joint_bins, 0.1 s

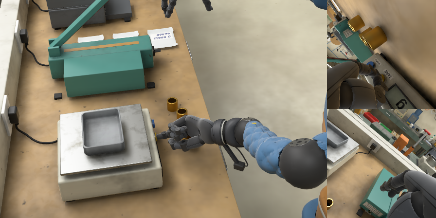R joints 75 62 -32 118 -110 103 -139, 489 -342 271, 0 0 -100, 100 0 0, 96, tips 17 -13 122, 29 106 124, 6 107 125, -18 107 121. L joints 94 17 -118 103 -11 -59 22, 609 -11 74, 97 17 -17, -14 98 16, 0, tips 35 -77 95, 30 -110 121, 6 -40 65, -13 -38 59. Torso joints 328. Camera 700 1013 1004, -7 -78 -62, -99 13 -5

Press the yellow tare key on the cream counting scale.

128 128 128 128 128 128 128 255 128 128 128 128 128 128 128 128 128 128 128 128 128 128 128 128 128 128 128 0 128 128 128 128 128 128 128 128 128 128 128 128 128
